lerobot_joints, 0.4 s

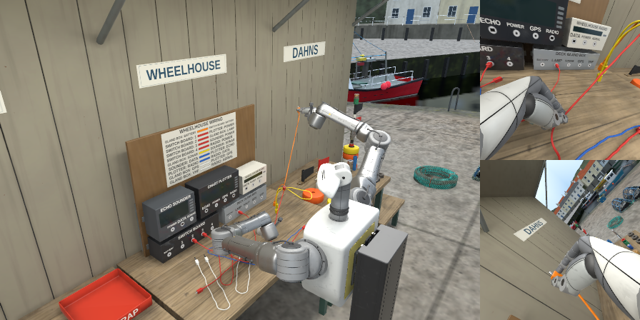R joints 135 102 -117 81 -142 50 -28, 663 -717 669, 99 -14 -4, -14 -99 0, 1, tips 17 38 134, 17 62 135, 7 49 67, -11 47 60. L joints 76 9 -84 82 -156 47 -53, 557 -292 65, -3 -68 -73, -100 4 0, 0, tips 17 -43 135, 18 -57 136, 7 -48 68, -11 -46 60. Torso joints 785. Base. Camera -372 992 1168, 62 -69 -38, -75 -66 -3
{"right_j1.pos": 135.5, "right_j2.pos": 101.7, "right_j3.pos": -117.0, "right_j4.pos": 81.2, "right_j5.pos": -141.9, "right_j6.pos": 50.4, "right_j7.pos": -27.6, "right_grip.pos": 1, "right_thumb_x.pos": 16.5, "right_thumb_y.pos": 38.0, "right_thumb_z.pos": 133.7, "right_index_x.pos": 17.2, "right_index_y.pos": 62.3, "right_index_z.pos": 134.5, "right_middle_x.pos": 6.9, "right_middle_y.pos": 48.9, "right_middle_z.pos": 67.1, "right_ring_x.pos": -10.9, "right_ring_y.pos": 46.5, "right_ring_z.pos": 60.0, "left_j1.pos": 75.6, "left_j2.pos": 8.9, "left_j3.pos": -83.9, "left_j4.pos": 82.1, "left_j5.pos": -156.2, "left_j6.pos": 46.9, "left_j7.pos": -52.8, "left_grip.pos": 0, "left_thumb_x.pos": 17.3, "left_thumb_y.pos": -43.2, "left_thumb_z.pos": 135.0, "left_index_x.pos": 18.3, "left_index_y.pos": -56.6, "left_index_z.pos": 136.0, "left_middle_x.pos": 7.1, "left_middle_y.pos": -48.4, "left_middle_z.pos": 67.7, "left_ring_x.pos": -11.1, "left_ring_y.pos": -46.3, "left_ring_z.pos": 60.0, "t1.pos": 785.0, "forward.pos": 0.0, "left.pos": 0.0, "turn_left.pos": 0.0}

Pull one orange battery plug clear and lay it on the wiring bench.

{"right_j1.pos": 135.5, "right_j2.pos": 101.6, "right_j3.pos": -117.0, "right_j4.pos": 81.2, "right_j5.pos": -142.0, "right_j6.pos": 50.4, "right_j7.pos": -27.7, "right_grip.pos": 0, "right_thumb_x.pos": 22.5, "right_thumb_y.pos": 75.0, "right_thumb_z.pos": 114.7, "right_index_x.pos": 25.2, "right_index_y.pos": 27.2, "right_index_z.pos": 114.5, "right_middle_x.pos": 6.8, "right_middle_y.pos": 48.9, "right_middle_z.pos": 66.5, "right_ring_x.pos": -10.9, "right_ring_y.pos": 47.2, "right_ring_z.pos": 59.2, "left_j1.pos": 75.6, "left_j2.pos": 8.9, "left_j3.pos": -83.9, "left_j4.pos": 82.1, "left_j5.pos": -156.2, "left_j6.pos": 46.9, "left_j7.pos": -52.8, "left_grip.pos": 0, "left_thumb_x.pos": 23.0, "left_thumb_y.pos": -86.0, "left_thumb_z.pos": 110.4, "left_index_x.pos": 27.0, "left_index_y.pos": -13.8, "left_index_z.pos": 108.7, "left_middle_x.pos": 7.1, "left_middle_y.pos": -48.2, "left_middle_z.pos": 67.9, "left_ring_x.pos": -11.0, "left_ring_y.pos": -45.7, "left_ring_z.pos": 60.2, "t1.pos": 785.0, "forward.pos": -0.1, "left.pos": 0.0, "turn_left.pos": 0.0}
